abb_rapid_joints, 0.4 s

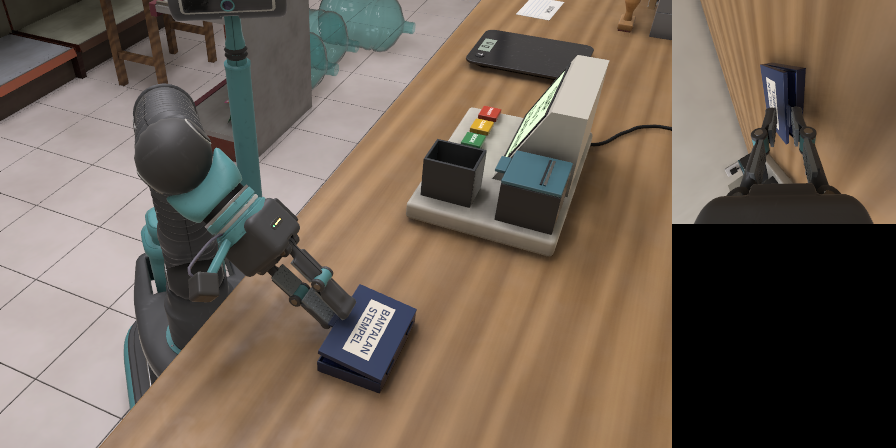R joints 3 10 61 37 74 42, 645 107 943, 53 56 -64, -44 -46 -77, 19. Torso joints 66. Camera 1128 -54 1464, -74 26 -62, 33 94 -1
MoveAbsJ [2.8,9.8,61.3,37.3,74.1,42.2], vmax, fine, tool0;
g_MoveTo 18.5;
Set_torso [66.4];

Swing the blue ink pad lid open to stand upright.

MoveAbsJ [2.1,13.2,52.4,36.7,77.8,45.5], vmax, fine, tool0;
g_MoveTo 18.4;
